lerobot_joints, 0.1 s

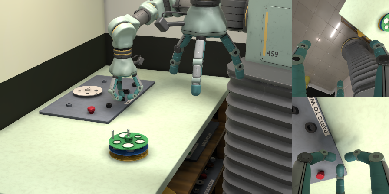R joints 96 106 -109 122 -127 95 102, 241 -527 851, 0 0 -100, 41 91 1, 22, tips 0 -19 133, 17 9 133, -16 9 133. L joints 118 14 -99 78 -102 116 -66, 517 44 1122, 0 0 -100, 0 -100 0, 142, tips 0 82 147, 71 -41 147, -71 -41 147. Torso joints 336. Base. Camera 1269 656 1430, -65 -68 -34, -72 69 -1
{"right_j1.pos": 96.3, "right_j2.pos": 106.3, "right_j3.pos": -108.9, "right_j4.pos": 121.9, "right_j5.pos": -127.2, "right_j6.pos": 95.3, "right_j7.pos": 101.9, "right_grip.pos": 15, "right_thumb_x.pos": 0.0, "right_thumb_y.pos": -18.7, "right_thumb_z.pos": 133.2, "right_index_x.pos": 16.6, "right_index_y.pos": 9.4, "right_index_z.pos": 132.8, "right_middle_x.pos": -16.3, "right_middle_y.pos": 9.0, "right_middle_z.pos": 132.6, "left_j1.pos": 118.0, "left_j2.pos": 14.4, "left_j3.pos": -98.9, "left_j4.pos": 77.8, "left_j5.pos": -101.8, "left_j6.pos": 115.6, "left_j7.pos": -66.1, "left_grip.pos": 100, "left_thumb_x.pos": 0.0, "left_thumb_y.pos": 82.0, "left_thumb_z.pos": 146.6, "left_index_x.pos": 71.1, "left_index_y.pos": -41.0, "left_index_z.pos": 146.5, "left_middle_x.pos": -71.1, "left_middle_y.pos": -41.0, "left_middle_z.pos": 146.5, "t1.pos": 335.9, "forward.pos": 0.0, "left.pos": 0.0, "turn_left.pos": 0.0}

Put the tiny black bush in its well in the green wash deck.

{"right_j1.pos": 94.5, "right_j2.pos": 113.9, "right_j3.pos": -107.7, "right_j4.pos": 114.4, "right_j5.pos": -125.6, "right_j6.pos": 93.9, "right_j7.pos": 81.9, "right_grip.pos": 15, "right_thumb_x.pos": 0.0, "right_thumb_y.pos": -18.6, "right_thumb_z.pos": 133.2, "right_index_x.pos": 16.5, "right_index_y.pos": 10.0, "right_index_z.pos": 132.3, "right_middle_x.pos": -16.6, "right_middle_y.pos": 9.1, "right_middle_z.pos": 132.8, "left_j1.pos": 117.8, "left_j2.pos": 14.4, "left_j3.pos": -98.9, "left_j4.pos": 77.8, "left_j5.pos": -101.8, "left_j6.pos": 115.5, "left_j7.pos": -66.0, "left_grip.pos": 100, "left_thumb_x.pos": 0.0, "left_thumb_y.pos": 82.0, "left_thumb_z.pos": 146.6, "left_index_x.pos": 71.1, "left_index_y.pos": -41.0, "left_index_z.pos": 146.5, "left_middle_x.pos": -71.1, "left_middle_y.pos": -41.0, "left_middle_z.pos": 146.5, "t1.pos": 337.3, "forward.pos": -0.1, "left.pos": -0.1, "turn_left.pos": 0.0}
